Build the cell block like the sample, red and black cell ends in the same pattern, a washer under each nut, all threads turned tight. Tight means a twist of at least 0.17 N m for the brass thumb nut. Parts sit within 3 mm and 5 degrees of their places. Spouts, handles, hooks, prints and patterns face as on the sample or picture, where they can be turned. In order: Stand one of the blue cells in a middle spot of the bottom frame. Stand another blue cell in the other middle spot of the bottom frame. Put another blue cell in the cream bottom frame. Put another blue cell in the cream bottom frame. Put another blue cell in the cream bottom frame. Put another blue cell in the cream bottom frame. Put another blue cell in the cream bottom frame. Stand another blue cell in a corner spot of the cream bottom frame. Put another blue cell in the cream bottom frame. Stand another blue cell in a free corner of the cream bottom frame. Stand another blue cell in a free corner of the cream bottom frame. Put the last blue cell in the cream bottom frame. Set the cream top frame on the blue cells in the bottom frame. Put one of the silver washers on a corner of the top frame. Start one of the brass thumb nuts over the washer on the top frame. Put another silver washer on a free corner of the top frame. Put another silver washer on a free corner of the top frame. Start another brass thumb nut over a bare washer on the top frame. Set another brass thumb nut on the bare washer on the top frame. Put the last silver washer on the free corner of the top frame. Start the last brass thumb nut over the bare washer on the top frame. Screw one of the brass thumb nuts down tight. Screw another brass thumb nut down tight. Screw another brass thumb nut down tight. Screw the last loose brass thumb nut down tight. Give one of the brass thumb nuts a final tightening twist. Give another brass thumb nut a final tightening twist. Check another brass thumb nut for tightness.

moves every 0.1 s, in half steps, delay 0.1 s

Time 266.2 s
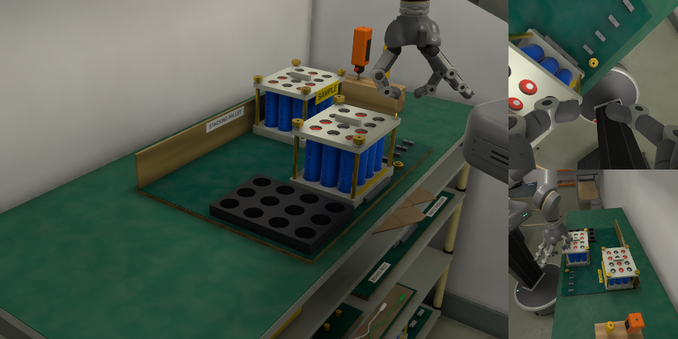C527 R586610554503599489600496494029t500473658i530624658m500525660r470622659e540515480

R507582509485560505500e503570574
R504594505491538504500e499572553
R502596501496516502500e495572532
R500592500e495566520
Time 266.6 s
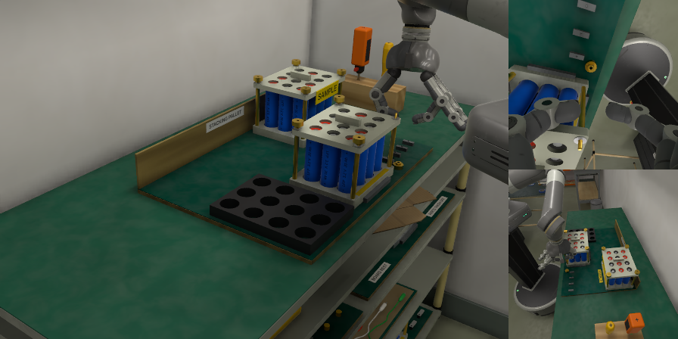C527 R587628556495598479591495458029t500473658i530624658m500525660r470622659e540531492

R500584500e494562510
R502562501
R500538500
R500516500
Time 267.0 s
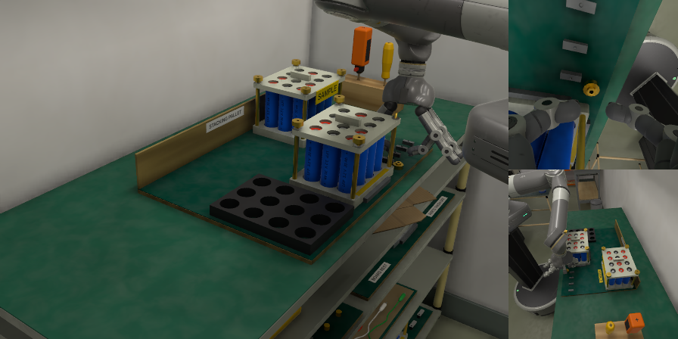C527 R587643556495598479590496457029t500473658i530624658m500525660r470622659e539540494

hold
R501500498
hold
R500502500
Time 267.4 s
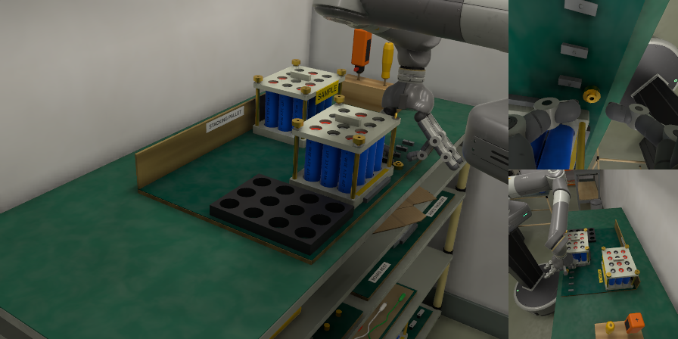C527 R587645556495598479590496458029t500473658i530624658m500525660r470622659e539541494

R500512500
R500522500
R502522501
R502520501t500504500m500496500r500503498
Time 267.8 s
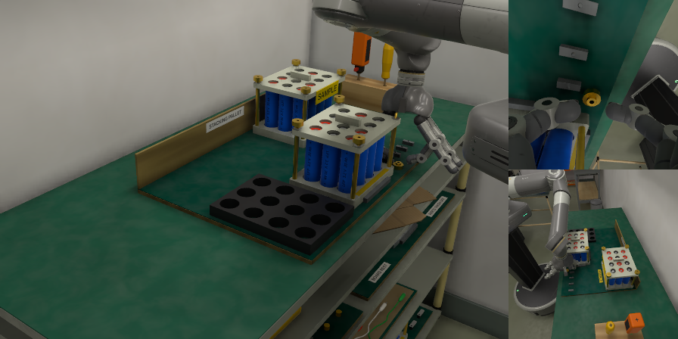C527 R587648556495598479590496458029t500473658i530624658m500525660r470622659e539543495

R500514500t500505500m500495500
R500508500m500495500
Rt500504500m500495500
Rm500495500
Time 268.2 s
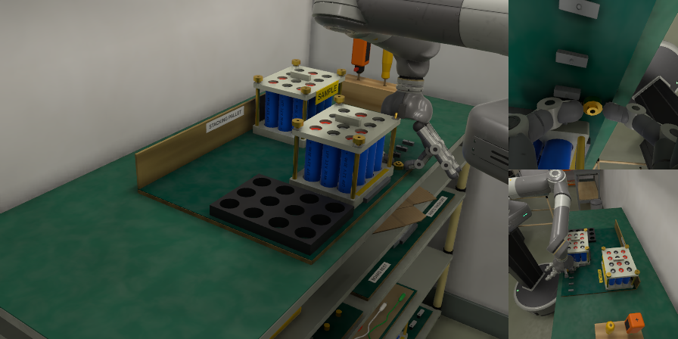C527 R587651556495598479590496458021t500477658i530624658m500521660r470624657e539545495

Rt500499500m500498499
Rt500500499i500498501m500496497r500496504
Rt500502498i500493506m500494496r500493506
Ri500490508r500493506
